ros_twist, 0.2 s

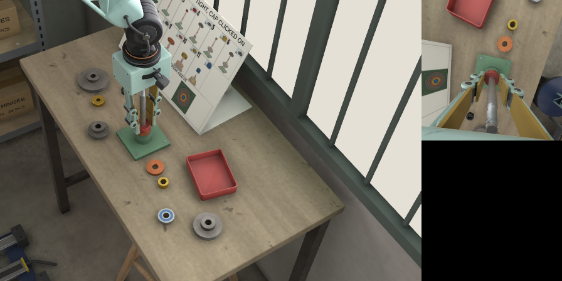R 833 -259 82, 0 0 -100, -100 -7 0, 37. Camera 309 -1225 1379, 39 49 -78, 84 -54 7

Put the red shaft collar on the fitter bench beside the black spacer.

twist: {linear: {x: 0.001, y: 0.001, z: -0.001}, angular: {x: 0.00, y: 0.00, z: 0.00}}
gripper: {position: 0.027}
